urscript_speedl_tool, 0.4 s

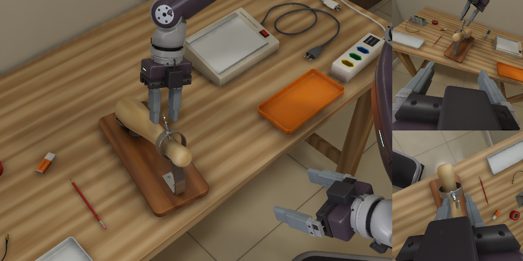R -74 837 784, -8 92 -39, -88 -25 -41, 34. L 176 793 548, -67 44 59, 65 -3 76, 94. Camera 1083, -1 75 66, 100 1 0

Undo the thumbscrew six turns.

speedl(in_tool([-0.001, 0.000, -0.001, -0.01, 0.02, 1.35]), a=5) # right
rq_move(164) # right
speedl(in_tool([0.000, 0.000, 0.000, 0.00, 0.00, 0.00]), a=5) # left
rq_move(0) # left
